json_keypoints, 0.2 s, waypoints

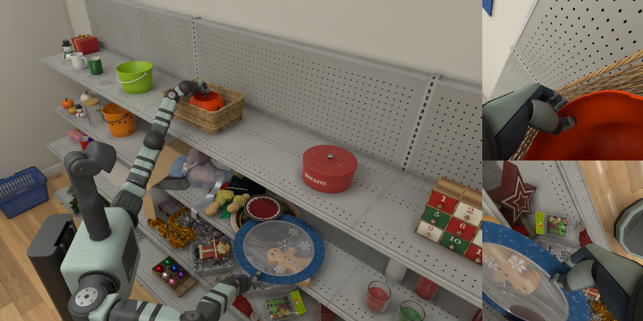R 582 74 904, 55 83 -13, -7 -11 -99, 0, tips 13 29 104, 18 39 104, 4 40 103, -10 39 102. L 363 829 1352, 36 42 -83, -3 -88 -47, 17, tips 13 -25 104, 18 -54 105, 3 -54 105, -10 -54 102. Camera 482 -791 2079, 3 82 -58, 100 -4 0
{"right": {"points": [516.6, -24.7, 919.9, 583.0, 75.5, 914.1, 581.7, 73.3, 894.3], "thumb": [13.3, 29.3, 104.5], "index": [18.1, 39.0, 104.4], "middle": [4.2, 40.4, 102.7], "ring": [-10.5, 39.4, 102.1]}, "left": {"points": [319.9, 778.4, 1451.7, 362.2, 813.2, 1343.3, 363.4, 845.5, 1360.4], "thumb": [13.0, -24.5, 104.2], "index": [18.0, -53.5, 105.1], "middle": [3.0, -53.7, 105.4], "ring": [-10.3, -53.6, 102.3]}}

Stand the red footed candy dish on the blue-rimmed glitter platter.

{"right": {"points": [516.7, -24.6, 919.6, 583.0, 75.8, 914.0, 581.6, 73.5, 893.6], "thumb": [14.9, 51.8, 95.3], "index": [16.1, 27.0, 98.8], "middle": [4.2, 38.5, 101.5], "ring": [-9.8, 34.3, 99.4]}, "left": {"points": [314.5, 772.1, 1471.6, 356.5, 802.4, 1360.9, 358.1, 843.7, 1382.7], "thumb": [13.0, -18.5, 104.2], "index": [18.0, -60.6, 105.1], "middle": [3.0, -60.7, 105.4], "ring": [-10.3, -60.6, 102.3]}}
